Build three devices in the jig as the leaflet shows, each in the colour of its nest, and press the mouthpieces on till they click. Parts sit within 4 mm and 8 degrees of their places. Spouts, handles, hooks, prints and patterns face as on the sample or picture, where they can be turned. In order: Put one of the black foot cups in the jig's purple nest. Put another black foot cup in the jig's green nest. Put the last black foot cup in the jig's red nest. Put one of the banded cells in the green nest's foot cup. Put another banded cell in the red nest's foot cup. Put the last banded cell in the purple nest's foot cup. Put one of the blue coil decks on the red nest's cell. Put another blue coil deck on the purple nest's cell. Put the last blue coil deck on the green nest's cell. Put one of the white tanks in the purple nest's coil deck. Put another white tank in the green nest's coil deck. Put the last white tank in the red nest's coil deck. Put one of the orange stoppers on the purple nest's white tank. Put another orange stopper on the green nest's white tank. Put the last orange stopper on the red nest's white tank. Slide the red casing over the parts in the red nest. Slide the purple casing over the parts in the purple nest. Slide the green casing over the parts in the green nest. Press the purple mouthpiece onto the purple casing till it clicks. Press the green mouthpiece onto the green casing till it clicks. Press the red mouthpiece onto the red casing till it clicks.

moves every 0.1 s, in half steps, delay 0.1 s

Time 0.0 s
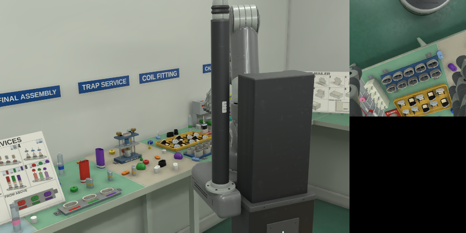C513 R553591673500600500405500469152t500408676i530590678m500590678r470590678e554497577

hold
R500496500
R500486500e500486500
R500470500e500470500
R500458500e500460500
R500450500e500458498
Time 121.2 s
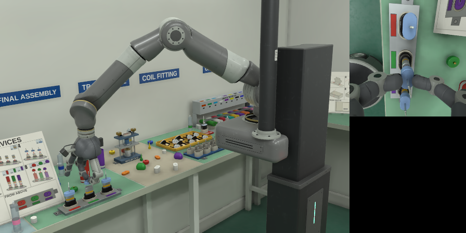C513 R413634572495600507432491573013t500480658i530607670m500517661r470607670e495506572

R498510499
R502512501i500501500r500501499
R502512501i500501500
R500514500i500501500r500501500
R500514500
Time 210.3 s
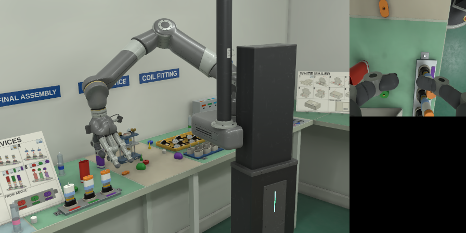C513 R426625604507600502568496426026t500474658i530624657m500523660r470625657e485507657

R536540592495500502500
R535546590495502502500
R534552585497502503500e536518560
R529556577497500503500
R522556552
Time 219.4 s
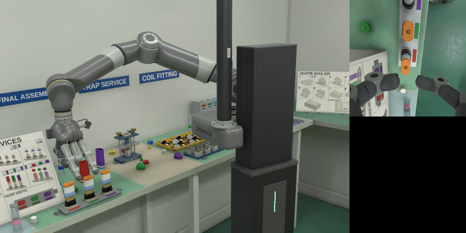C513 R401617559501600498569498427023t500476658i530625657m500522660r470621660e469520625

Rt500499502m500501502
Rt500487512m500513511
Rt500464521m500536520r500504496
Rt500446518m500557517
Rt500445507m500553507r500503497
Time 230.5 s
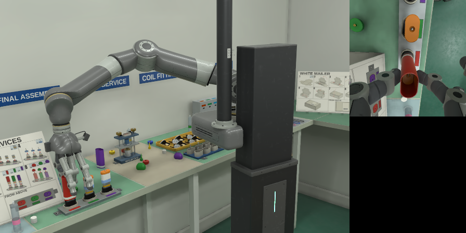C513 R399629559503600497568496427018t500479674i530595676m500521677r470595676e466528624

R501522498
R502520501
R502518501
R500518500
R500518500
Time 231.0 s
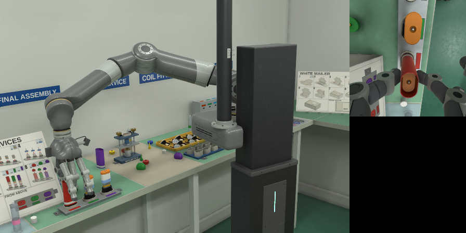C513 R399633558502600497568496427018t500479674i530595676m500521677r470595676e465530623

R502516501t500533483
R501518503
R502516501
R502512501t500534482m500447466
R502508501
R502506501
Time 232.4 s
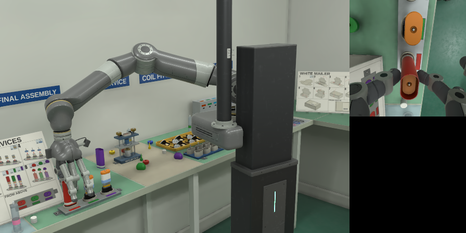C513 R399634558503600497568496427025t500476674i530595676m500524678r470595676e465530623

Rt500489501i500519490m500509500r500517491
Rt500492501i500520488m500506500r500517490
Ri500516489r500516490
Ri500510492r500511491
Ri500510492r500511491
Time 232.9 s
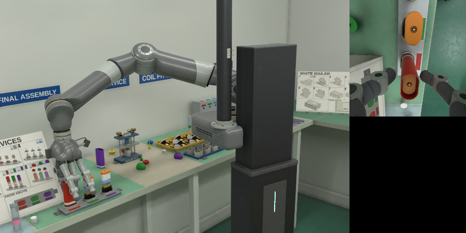C513 R399634558503600497568496427041t500467675i530617663m500532678r470616664e465530623

Rr500508493
hold
hold
R500488500i500501499
R500466500r500501499
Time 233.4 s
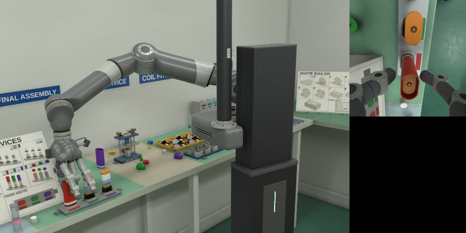C513 R399634558503600497568496427041t500467675i530624658m500532678r470624658e465530623

R501440507500504500500e511470511
R504422517500510500500e516460519
R504426543500520500500
R506450574500528500500
R507474598500534500500
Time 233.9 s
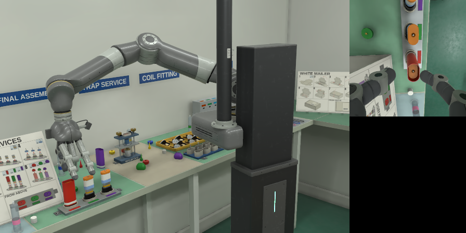C513 R399617565502600497560496420041t500467675i530625657m500532678r470625657e469521628

R509488605501534498500
R510494603503534499500
R508500603503534499500
R509504605501536498500e529486562
R507504609500536500500e531488562
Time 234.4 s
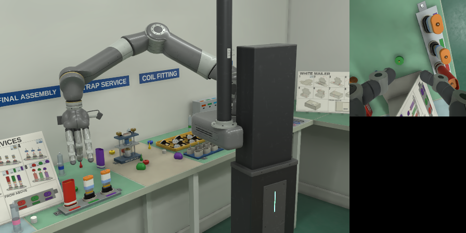C513 R401615593500600497531497405041t500467675i530625657m500532678r470625657e477511645

R508506607502534501500e530488553
R510508603503534499500e529490546
R510510603503534499500e530492543
R509510605503534499500e529494540
R509510605502536501500
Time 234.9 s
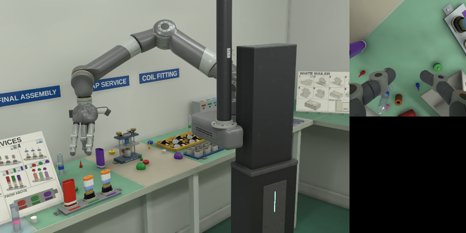C513 R404617626500600499494499400041t500467675i530625657m500532678r470625657e487508662

R508512603500536500500
R509516601501534498500
R509520601503534499500
R506528585502528501500
R505534556502520501500
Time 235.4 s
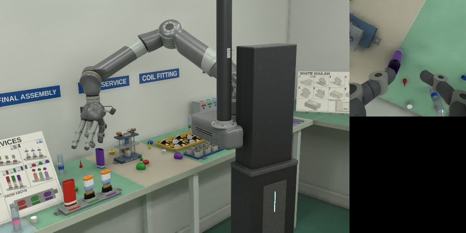C513 R406621651500600500465500406041t500467675i530625657m500532678r470625657e492509670

R503530529501514498500
R500514511
hold
hold
hold
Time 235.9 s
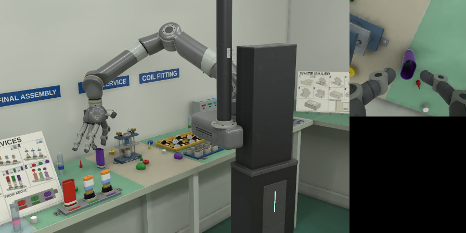C513 R407626657500600500457500410041t500467675i530625657m500532678r470625657e493512673

R501514498502494501500
R501528498502490501500e496518509
R501538498e493524512
R500540500e491522507
R500534500e492518503
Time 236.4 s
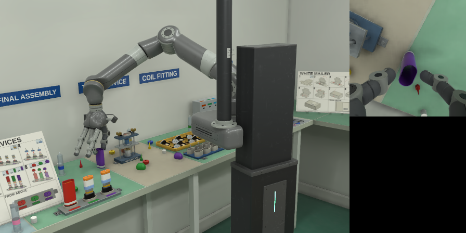C513 R407634656500600500461501408041t500467675i530625657m500532678r470625657e491516674

R500524500e495512502
R502512501
hold
R500500500
hold
Rt500503500m500496500
Rm500498500
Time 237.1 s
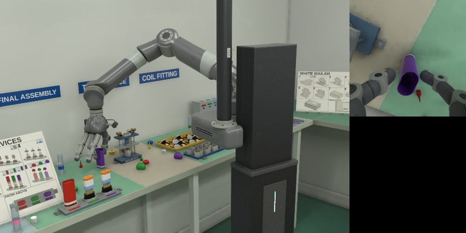C513 R406637656500600501461501408040t500467675i530625657m500531678r470625657e490518674

Ri500498502m500495499r500498502
Ri500500499m500498500r500501500
Rt500504500i500500499m500496500
Ri500501499m500497501
Rt500504501m500496501
Rt500504500m500496500
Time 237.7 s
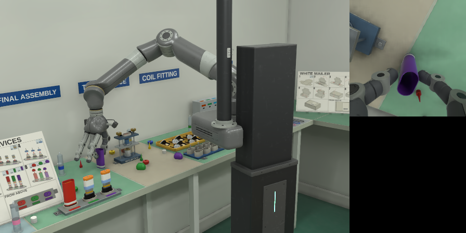C513 R407637656500600501461501408030t500472675i530625656m500526678r470625656e490518674

Rt500501500i500499501m500497499r500499501
Rt500505498i500496504m500491497r500496504
Rt500508498i500493506m500487496r500493506
Ri500493506m500488496r500493506
Rt500508498i500492506r500492506
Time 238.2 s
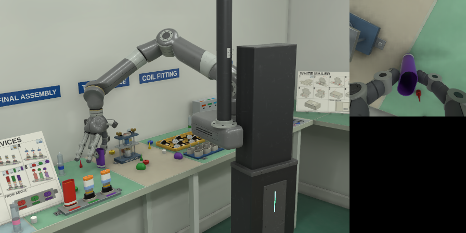C513 R407637656500600501461501408022t500475675i530620661m500521677r470621661e490518674

Ri500492506m500489497r500492506
Rt500508498i500492506r500492506
Ri500492505r500492505
Ri500492505m500488496r500492505
Rt500510496i500493504m500484494r500494504
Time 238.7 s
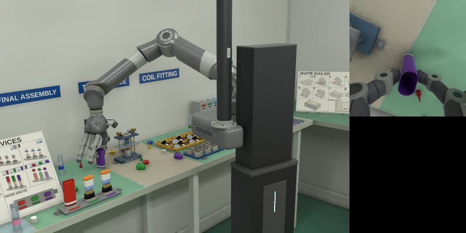C513 R407637656500600501461501408022t500476675i530609669m500521678r470609669e490518674

Rt500522491i500495503m500467484r500495503
Rt500534483i500496502m500451470
Rt500536481i500496502m500448466
R501496498t500536481i500495502m500448466r500497502
R501482498500498500500i500495502r500496502
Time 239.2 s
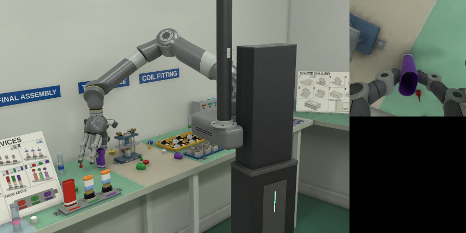C513 R406637656500600501461501408019t500478675i530602673m500520677r470603673e490518674

R502466494499494502500i500495502
R509456473497482501500
R513454451498472499500i500497501r500498501
R515460437501466498500
R516466433500464500500
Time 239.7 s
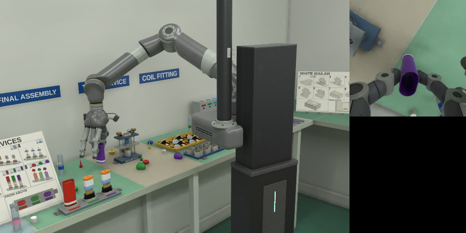C513 R408627649500600500476499403019t500478674i530595676m500520677r470598675e493510672

R519470432500466500500
R517468431498466499500
R516470429498466499500e502486486
R518474430498466499500
R520474430498464499500
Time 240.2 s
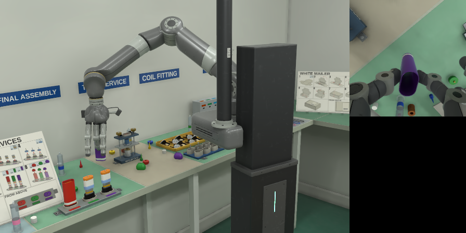C513 R413619630500600499510499400019t500478674i530594676m500520677r470597676e494504667

R518472430498466499500
R519474428501466498500
R519476428501466498500
R518476430498466499500
R518478430498466499500e492496482
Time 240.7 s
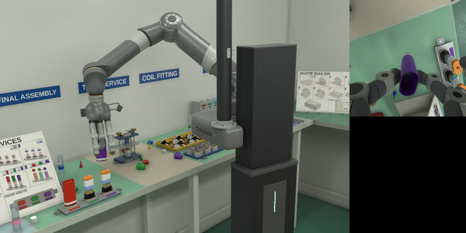C513 R418612610501600499542499409019t500478674i530594676m500520677r470597676e492500660

R519478428498466499500e489498480
R518480425498466499500e486498475
R519482428498466499500e486498471
R518488430498466499500e484502470
R515502441500470500500e482508475
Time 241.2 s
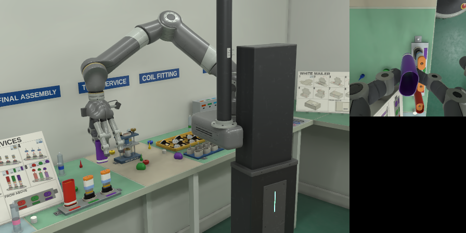C513 R423607592502600498567497426019t500478674i530594676m500520677r470597676e490500654

R511516457500478500500
R507514477498488499500
R502504494
hold
hold
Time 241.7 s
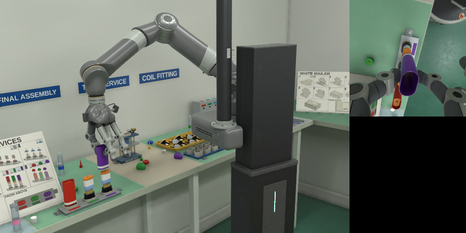C513 R425609582502600498579497438019t500478674i530594676m500520677r470597676e486502650

R503504508501502498500
R507508516499504497500
R505510513
R502510505500502500500
R500510500
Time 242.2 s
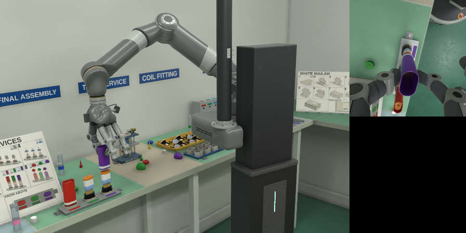C513 R426610585503600497577496437019t500478674i530594676m500520677r470597676e487502652

R501510498
R500508500
R500510500
R500514500
R500516500
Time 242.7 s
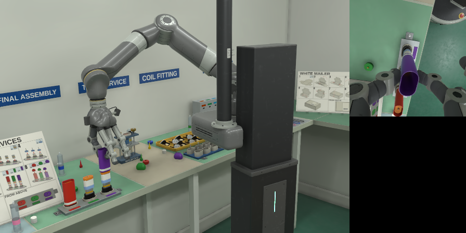C513 R426613584503600498577496436019t500478674i530594676m500520677r470597676e485504652

R500510500
hold
hold
R500522500
R500540500
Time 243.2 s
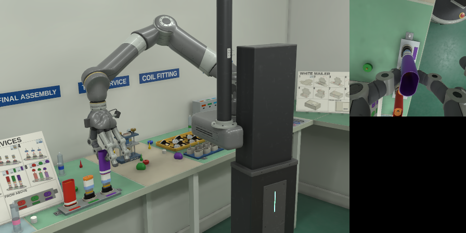C513 R426615584503600498577496436019t500478674i530594676m500521677r470597676e485504652

R502552501
R502554501
R502550501
R502544501
R502534501e487522505
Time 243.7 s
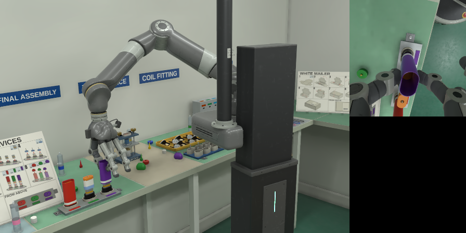C513 R426626584503600498577496436019t500479674i530594676m500521677r470597676e481509651

R502526501
R500522500
R500520500
R500518500
R501518503
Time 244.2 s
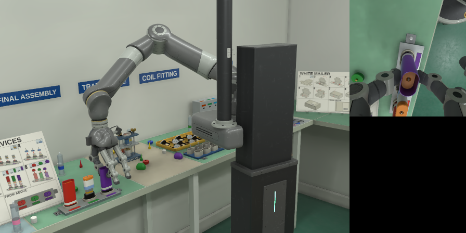C513 R426632584503600498577496436019t500478674i530594676m500521677r470597676e479513651

R501516503
R502516501
hold
hold
R501512503
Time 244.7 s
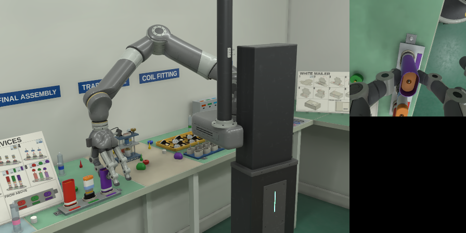C513 R426633584503600498577496436019t500479674i530594676m500521677r470597676e478513651

R502506501
hold
hold
Re500494489
Re505474472
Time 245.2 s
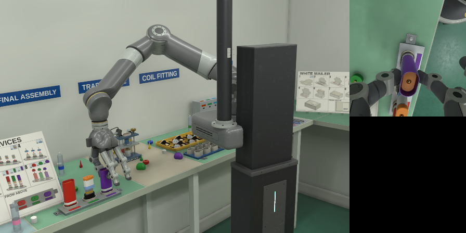C513 R426633584503600497577496436019t500479674i530594676m500521677r470597676e478513651

Re507462455
Re508460449
Re508464449
Re508468449
Re510472448
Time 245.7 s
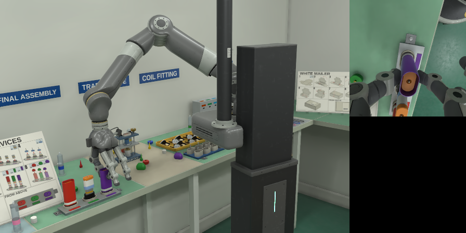C513 R426633584503600498577496436019t500479674i530594676m500521677r470597676e481502638

Re510474448
Re509478447
Re508480449
Re508484449
Re510486450
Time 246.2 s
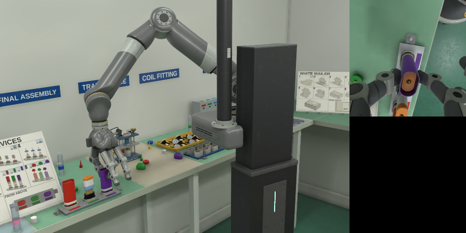C513 R426633584503600497577496436019t500479674i530594676m500521677r470597676e484496625

Re508488454
hold
hold
R501506503t500533483m500449468r500499500
Rt500516494m500472489
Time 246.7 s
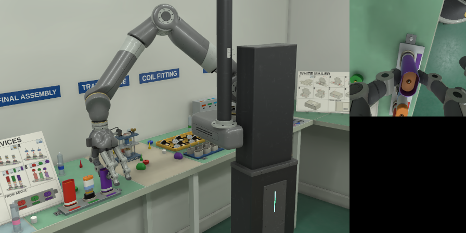C513 R426633584503600497577496436019t500479674i530594676m500521677r470596676e486494619

Rt500499500m500499500r500501500
Rt500498500m500501500r500501500
Rt500498500m500502500
Rt500497500m500503500
Rt500491501i500510495m500508500r500509495
Rt500489501i500516491m500509500r500515491
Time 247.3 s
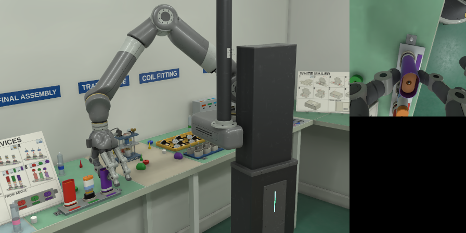C513 R426633584503600498577496436026t500475674i530594676m500525678r470598676e485494619

Rt500493501i500522488m500506500r500520487
Ri500516490r500517487
Ri500512491r500513490
R500500500i500507494
Ri500510491r500504496
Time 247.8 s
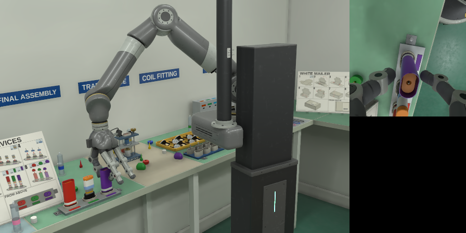C513 R426633584503600498577496436041t500467675i530616664m500532678r470622659e485494619

Rt500499500i500509492
Ri500505496r500501499
R500484500i500504496r500505496
R500460500i500503497r500505496
R509440510500504500500i500501499e535464504
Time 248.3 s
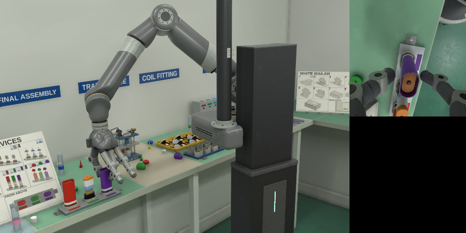C513 R426631584503600498577496436042t500466675i530624658m500532678r470623658e487492619

R524430527500510500500e551452508
R540442549500516500500
R558466569500522500500
R567486584501526498500
R570492587501526498500
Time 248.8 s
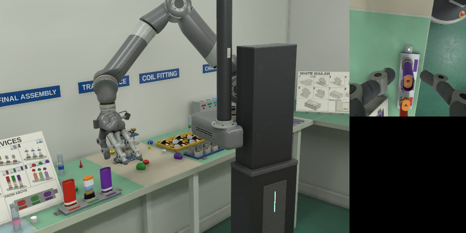C513 R435618594502600497569497428042t500466675i530625657m500532678r470623658e500481623

R571496585500526500500
R571496585500526500500
R571498585501526498500
R571500585501528498500
R571500585501528498500
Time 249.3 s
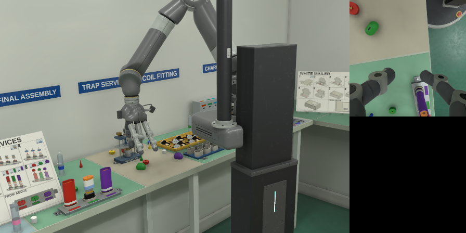C513 R456616620501600497546497412042t500466675i530625657m500532678r470623658e520471631

R570498587503526499500
R568500586503526499500
R569500584501526498500
R571500585501526498500
R574500584503526499500
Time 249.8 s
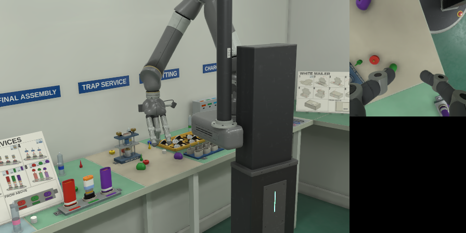C513 R475616644501600497522497403042t500466675i530625657m500532678r470623658e532467634

R572500583502526501500
R572500583502526501500
R574500582501528498500
R574500582501528498500
R574500582503526499500
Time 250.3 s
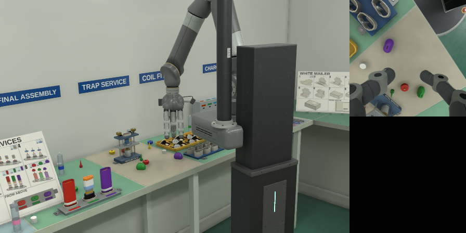C513 R496616667499600497497497400042t500466675i530625657m500532678r470623658e541465636

R577500581503526499500e513502512
R578502579501526498500
R576502579501526498500
R578502579503528497500
R581500576503528497500
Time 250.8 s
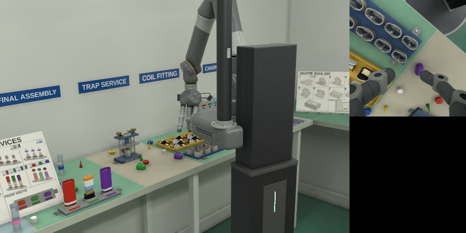C513 R514617687499600497474497403042t500466675i530625657m500532678r470623658e544466641

R580500574501526498500
R579502576501526498500
R582504575503526499500
R583502573503526499500
R584502573501526498500
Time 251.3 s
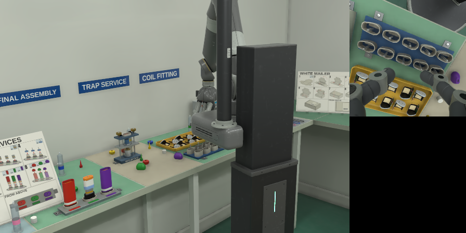C513 R539617710498600498448498414042t500466675i530625657m500532678r470623658e548469653

R583502573501526498500
R583502571503526499500
R584502569503528499500e511522548
R585502572501528498500
R583504573501526498500
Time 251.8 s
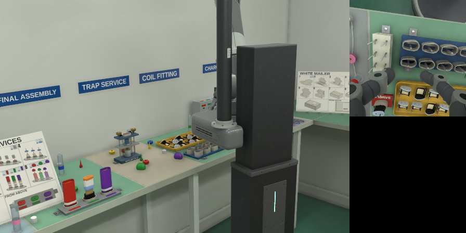C513 R560618727499600499430498429042t500466675i530625657m500532678r470623658e552474664

R583504571503526499500
R583504571503526499500
R583504571501526498500
R583508571501526498500
R583512571503526499500e524550553
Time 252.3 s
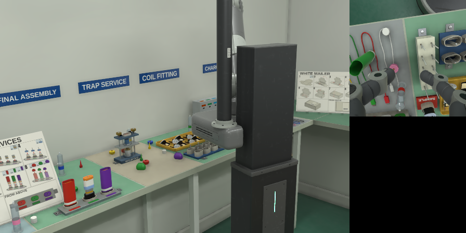C513 R585619749499600499413499451042t500466675i530625657m500532678r470623658e560486682

R582514568503526499500
R565522557503522499500
R546532540503516499500
R524528521503510499500
hold
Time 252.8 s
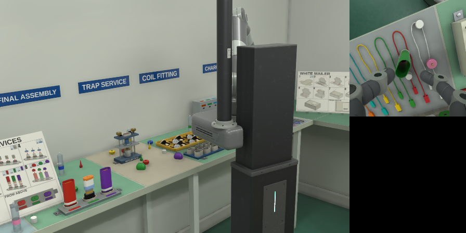C513 R603625764499600500405499469042t500466675i530625657m500532678r470623658e567499694

hold
hold
R500504500
R499514502
R497528501
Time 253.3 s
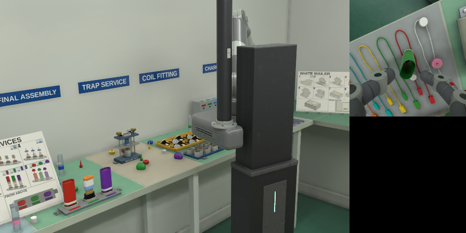C513 R604627764500600500405500470042t500466675i530625657m500532678r470623658e567499694

R498538499
R500542500
R502536501
R500526500
R498512499
